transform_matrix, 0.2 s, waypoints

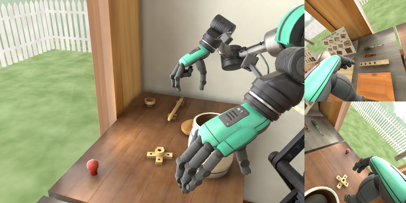R 437 -183 310, 1 9 -100, 99 -11 0, 64, tips 15 7 124, 24 85 125, 6 87 125, -10 40 67, -22 39 59. L 539 279 340, 0 0 -100, -100 0 0, 96, tips 15 12 123, 21 -106 124, 4 -106 125, -13 -107 122, -28 -104 102. Base. Camera 710 626 652, -16 -89 -42, -98 18 -1
right matrix: 0.109 0.994 0.008 0.437 0.990 -0.109 0.087 -0.183 0.087 -0.001 -0.996 0.310; gripper: 0.064; thumb: 0.015 0.007 0.124; index: 0.024 0.085 0.125; middle: 0.006 0.087 0.125; ring: -0.010 0.040 0.067; little: -0.022 0.039 0.059
left matrix: 0.001 -1.000 -0.001 0.539 -1.000 -0.001 -0.001 0.279 0.001 0.001 -1.000 0.340; gripper: 0.096; thumb: 0.015 0.012 0.123; index: 0.021 -0.106 0.124; middle: 0.004 -0.106 0.125; ring: -0.013 -0.107 0.122; little: -0.028 -0.104 0.102
base: 0.000 0.000 0.000

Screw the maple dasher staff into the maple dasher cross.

right matrix: 0.168 0.986 0.021 0.421 0.978 -0.169 0.120 -0.274 0.122 0.000 -0.993 0.258; gripper: 0.058; thumb: 0.015 0.009 0.124; middle: 0.006 0.084 0.125; ring: -0.010 0.040 0.066; little: -0.021 0.039 0.060
left matrix: 0.001 -1.000 -0.001 0.539 -1.000 -0.001 -0.001 0.280 0.001 0.001 -1.000 0.339
base: 0.000 0.000 0.001
